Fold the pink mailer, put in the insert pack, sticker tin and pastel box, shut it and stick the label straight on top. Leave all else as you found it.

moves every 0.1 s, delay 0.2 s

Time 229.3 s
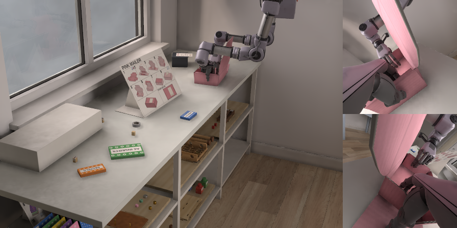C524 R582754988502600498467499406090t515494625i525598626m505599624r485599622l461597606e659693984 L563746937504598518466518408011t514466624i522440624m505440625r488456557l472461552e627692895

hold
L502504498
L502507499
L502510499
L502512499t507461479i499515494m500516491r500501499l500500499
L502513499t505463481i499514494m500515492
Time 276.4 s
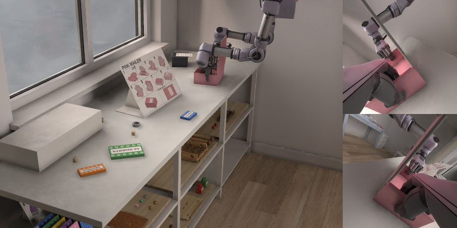C524 R578747990492599485473484405007t514536624i521558624m505558624r488544557l473538554e660693992 L562748937503598520470520407008t515466624i521444623m505442624r488455557l472460551e628692893

R506507499495501497500
R506504500494501498500l500501499 Lr500500501
R505502500
R505502500496501498500
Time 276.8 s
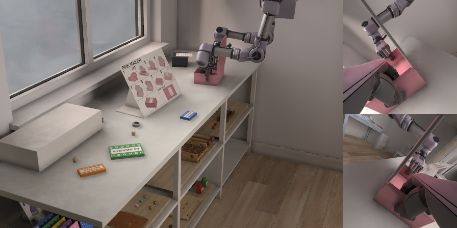C524 R579746990493598483472482406007t514536624i521558624m505558624r488544557l472539552e660693994 L562747937503598520470520407008t515466624i521444623m505442624r488455557l472460551e628692893

hold
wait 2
R504505500
R504508500
R504511499
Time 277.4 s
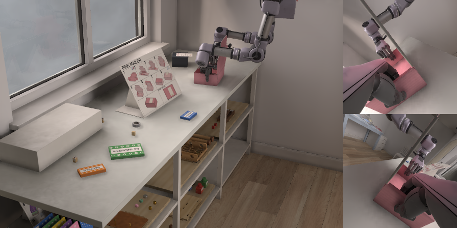C524 R579746990493598482472481406007t514536624i521558624m505558624r488544557l472540552e660693994 L562747937503598520470520407008t515466624i521444623m505442624r488455557l472460551e628692893

R504513499t507538480i499485494m500485492l500501499
R504514499t506535483i499487495m500486493
Rt504526489i499491497m500490495 Li500503500
R504514499498502497500t501509497i500497499m500497498r500499500l500499500
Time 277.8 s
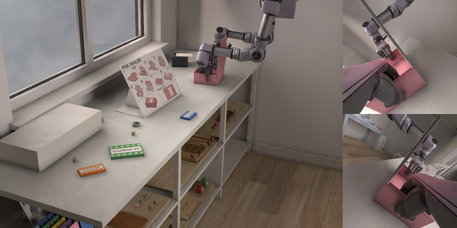C524 R579746990492598482473481406007t514535624i521558624m505557624r488544557l472540551e660693994 L562747937503598520470520407008t515466624i521444623m505442624r488455557l472460551e628692893

Rt499500500i500500499m500500499r500500501l500499501 Lt501495498
R505514500i500501500m500501500r500500501
R505514501498501496500t501501500i500502501m500501501r500497507l500499506
R505514501499500496500t502507498i500502501r501496510l501498508 Li500502499
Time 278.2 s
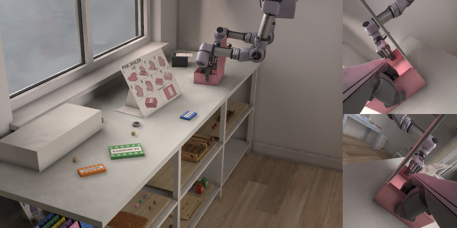C524 R578747989491598483472481406012t514532625i522559624m505559624r488544556l472540552e661693994 L562747937503598520470520407008t515466623i521445624m505442624r488455557l472460551e628692893

Rt502516495i500497499m500495498r500497508l500499504
R505513499499501496500t504528489i499490496m500488494r500499504l500500499
R504512498499501495500t506539479i499483493m500483490r500500501 Li500502499
Rt506540478i499483493m500483490r500500499l500500498
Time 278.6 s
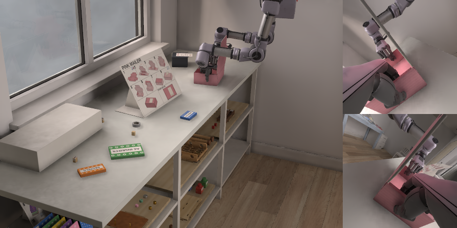C524 R579747990490598483472481406009t514535624i522559624m505559624r488542559l473538557e661693994 L562748937503598520470520407008t515467623i521445624m505442624r488455557l472460551e628692893

R504512498499500495500m500483491r500500499l500500498 Lt501494499
R504511499499501496500l500500498 Li500502499
R504510499r500499499l500501498
R505508499i499487494m500486492l500501498
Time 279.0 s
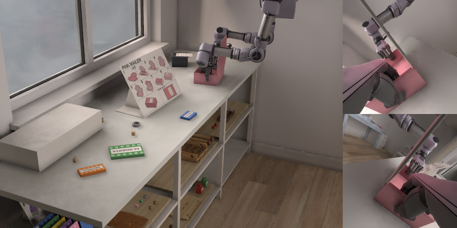C524 R579747990492599485472483405005t514536624i521556623m505555623r488544558l473538554e660693993 L562747937503598520470520407008t515466624i521444623m505442624r488455557l472460551e628692893

R505505499496501497500
R505503500495501497500l500501498
R504501500495500498500
R504501500 Lt500495499
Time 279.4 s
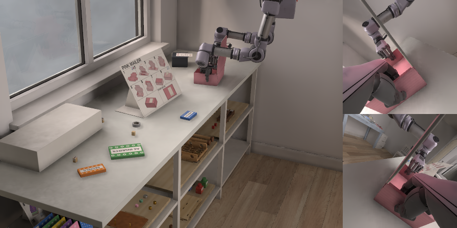C524 R579747990493598483472482406004t513536623i521555623m505555623r488545558l472539552e660693994 L562747937503598520470520407008t515466624i521444623m505442624r488455557l472460551e628692893

R504501500497501499500
hold
Lr500501501
hold
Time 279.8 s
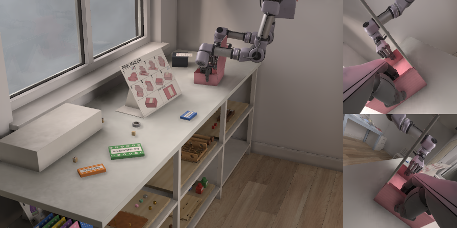C524 R579747990493598481472480406004t513536623i521555623m505555623r488545558l472540551e661693995 L562747937503598520470520407008t515466624i521444623m505442624r488455557l472460551e628692893

R503504501
R503506501
R503509502
R504511502t507536481i499489495m500488493 Lt501495498
R504512502499501497500t506532484i499491496m500490494
R504513502t504524490i500494497m500493496r500499499
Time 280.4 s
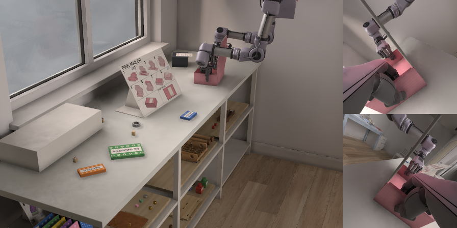C524 R579747990491598481473480406004t514536623i521555623m505555623r488545558l472540551e661693995 L562747937503598520470520407008t515466624i521444623m505442624r488455557l472460551e628692893

R504514502499501496500t501508498i500498499m500497499r500499500
Rt500499500i500500499m500499500r500500501
R505514502499501496500i500500499m500500499
R505514502t500499500i500501500m500501499
